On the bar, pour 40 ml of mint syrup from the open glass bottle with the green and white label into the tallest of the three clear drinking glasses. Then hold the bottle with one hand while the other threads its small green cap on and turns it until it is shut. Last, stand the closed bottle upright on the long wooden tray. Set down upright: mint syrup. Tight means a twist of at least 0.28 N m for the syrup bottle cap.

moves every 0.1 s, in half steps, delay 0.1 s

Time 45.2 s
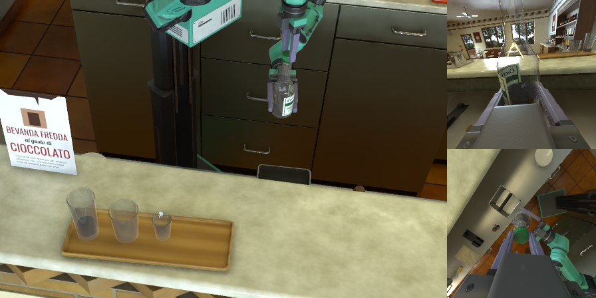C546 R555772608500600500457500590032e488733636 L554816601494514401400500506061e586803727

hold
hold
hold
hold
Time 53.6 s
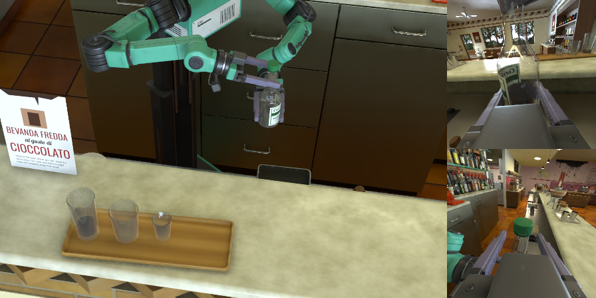C546 R549781597597524495495500400066e420779622 L543816590495514401400500505061e577811716

hold
hold
R498498505500500500460
R498498505500500500460
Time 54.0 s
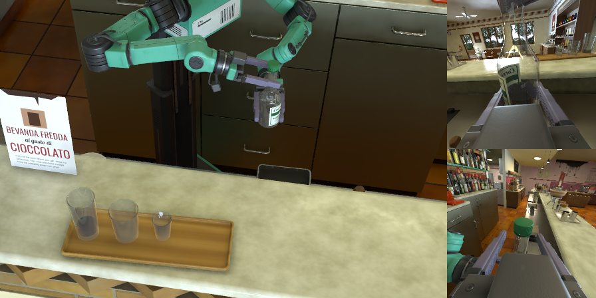C546 R549781597597524495495500400066e420779622 L543816590495514401400500505061e577811716

R500498504498500501460
R500496504498500501460
R500496504500500500473
hold
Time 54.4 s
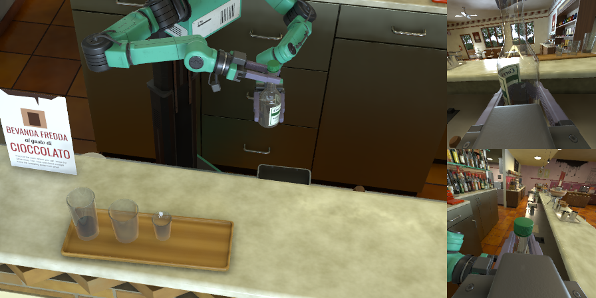C546 R549781597597525495495500400027e420778622 L543816590495514401400500505061e577811716

hold
hold
hold
hold
